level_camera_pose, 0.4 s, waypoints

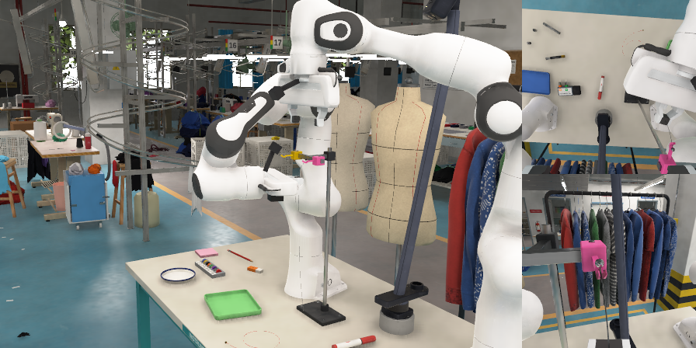R 103 303 1467, 96 0 30, 30 0 -96, 0. L 113 124 1339, 0 100 0, -56 0 83, 80. Camera 754, 0 19 98, 100 -1 0
R526576617596500530530500404000 L528531585500600500444500583080

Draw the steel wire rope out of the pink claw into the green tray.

R518563613596501529529500404000
